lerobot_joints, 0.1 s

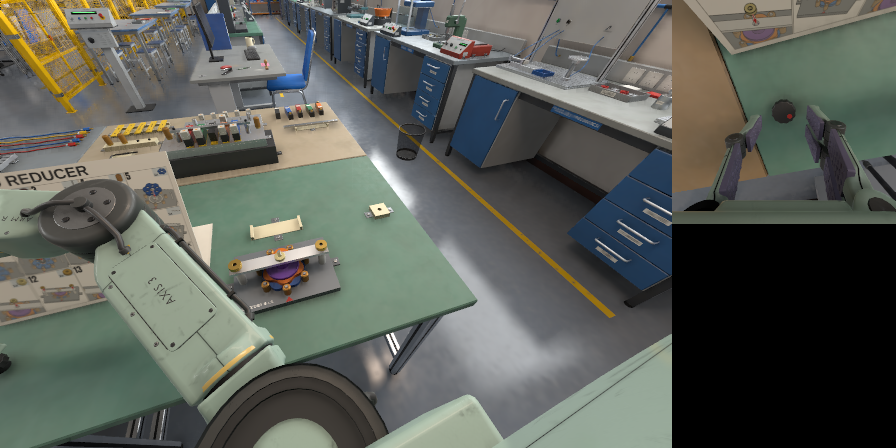R joints -22 104 -94 67 -75 92 107, 580 519 69, -1 0 -100, -31 -95 1, 56. Torso joints 590. Base. Camera 231 -30 520, 64 -26 -72, -38 -93 0
{"j1.pos": -21.5, "j2.pos": 104.4, "j3.pos": -94.2, "j4.pos": 67.4, "j5.pos": -74.7, "j6.pos": 91.9, "j7.pos": 106.8, "grip.pos": 47, "t1.pos": 589.9, "forward.pos": 0.0, "left.pos": 0.0, "turn_left.pos": 0.0}

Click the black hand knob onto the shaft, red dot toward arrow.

{"j1.pos": -21.3, "j2.pos": 104.2, "j3.pos": -94.3, "j4.pos": 67.7, "j5.pos": -75.1, "j6.pos": 91.2, "j7.pos": 106.8, "grip.pos": 47, "t1.pos": 589.9, "forward.pos": -0.1, "left.pos": 0.0, "turn_left.pos": 0.0}
